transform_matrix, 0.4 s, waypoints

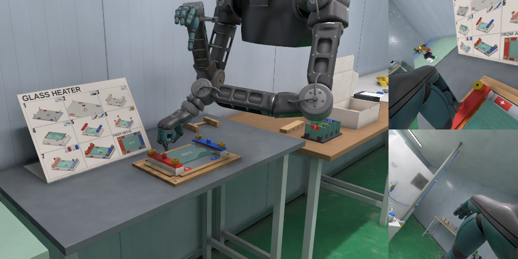R 419 41 449, 46 54 -70, 44 54 71, 96, tips 15 -12 123, 21 106 124, 4 106 125, -13 107 122. L 499 31 86, 13 -2 -99, -99 10 -13, 0, tips 21 -44 80, 17 -47 124, 6 -44 74, -10 -40 66. Base. Camera 1048 1102 546, -50 -81 -31, -85 52 0
right matrix: -0.768 0.444 0.461 0.419 0.640 0.545 0.542 0.041 -0.011 0.712 -0.703 0.449; gripper: 0.096; thumb: 0.015 -0.012 0.123; index: 0.021 0.106 0.124; middle: 0.004 0.106 0.125; ring: -0.013 0.107 0.122
left matrix: -0.098 -0.986 0.134 0.499 -0.995 0.097 -0.017 0.031 0.004 -0.135 -0.991 0.086; gripper: 0.000; thumb: 0.021 -0.044 0.080; index: 0.017 -0.047 0.124; middle: 0.006 -0.044 0.074; ring: -0.010 -0.040 0.066
base: 0.000 0.000 0.000

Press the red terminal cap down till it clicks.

right matrix: -0.768 0.444 0.461 0.420 0.640 0.545 0.542 0.041 -0.011 0.712 -0.703 0.448
left matrix: -0.098 -0.986 0.133 0.499 -0.995 0.097 -0.014 0.031 0.001 -0.133 -0.991 0.072; thumb: 0.022 -0.045 0.080; index: 0.017 -0.048 0.124; middle: 0.006 -0.043 0.074
